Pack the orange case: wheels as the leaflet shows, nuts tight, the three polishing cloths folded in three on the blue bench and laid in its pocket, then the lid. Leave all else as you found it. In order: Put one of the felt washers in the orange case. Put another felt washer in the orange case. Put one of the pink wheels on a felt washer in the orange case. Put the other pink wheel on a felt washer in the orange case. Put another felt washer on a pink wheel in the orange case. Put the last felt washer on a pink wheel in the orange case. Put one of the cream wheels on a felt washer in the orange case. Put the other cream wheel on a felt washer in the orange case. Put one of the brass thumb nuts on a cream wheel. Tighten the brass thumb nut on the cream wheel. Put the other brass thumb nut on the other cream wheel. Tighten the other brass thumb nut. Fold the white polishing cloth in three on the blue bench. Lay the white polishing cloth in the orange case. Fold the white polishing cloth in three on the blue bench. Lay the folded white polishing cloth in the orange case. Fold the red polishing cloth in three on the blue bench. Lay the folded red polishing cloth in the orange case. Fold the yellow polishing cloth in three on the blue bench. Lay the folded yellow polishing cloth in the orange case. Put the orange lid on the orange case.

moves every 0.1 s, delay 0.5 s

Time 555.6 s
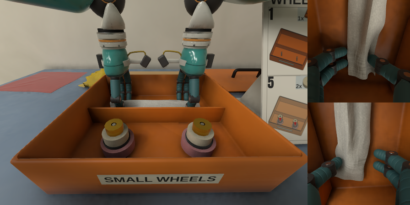C532 R523548320500600500499500600052t500463646i512533647m488533647e587473284 L478547321500600502502502400035t500524644i512472646m488472647e414478283 E500532

R500495501t500503499i500499500m500499500 L500494501t500504501
R500491501t500504499i500496499m500496499 L500492500m500499500
R500489500t500501500i500499500m500499500 L500489500
R500488499t500505499i500496499m500496499 L500488500
R500487500t500501500i500501500m500501500 L500487500
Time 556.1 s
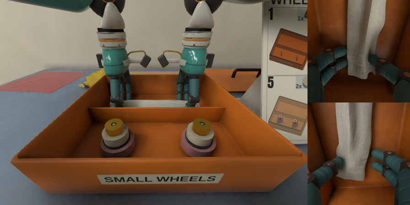C532 R523547320500600500499500600044t500468646i512529647m488529647e587473285 L478547320500600501502501400037t500526645i512472646m488473647e414478283 E500532

R500487500 L500487500
R500489500t500499501 L500489500
R500492500 L500492500
R500495500 L500495500
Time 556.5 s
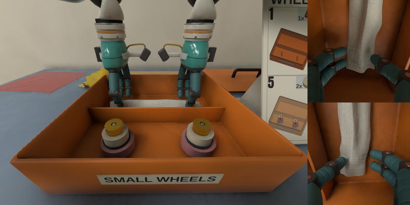C532 R523543320500600500499500600039t500471645i512527646m488527646e588470284 L478542321500600502502502400040t500529646i512472646m488472647e413475283 E500532

R500496500 L500497500
hold
L500499500
hold
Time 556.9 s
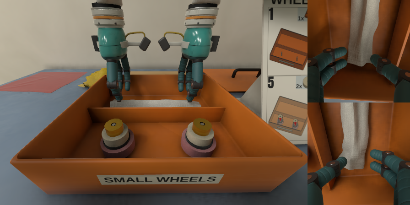C532 R523538320500600500499500600039t500471645i512527646m488527646e588468284 L478537320500600502502502400040t500529646i512472646m488472647e413473283 E500532

hold
R499503499 L499503499499501500500
R497505498 L497506499
R496508497500501500500 L495509498499501500500
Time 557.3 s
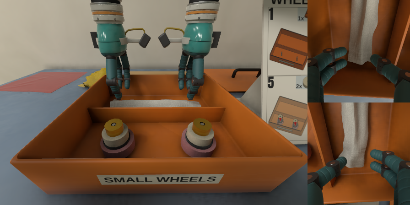C532 R523537320500600500499500600039t500471646i512527646m488527646e588467284 L478536320500600502502502400040t500529646i512472646m488472647e413472283 E500532

R495510496500502500500 L494510497
R496512496 L495512497499502500500
R497513497500501500500 L497512498
R498513498500501500500 L498512499500501500500
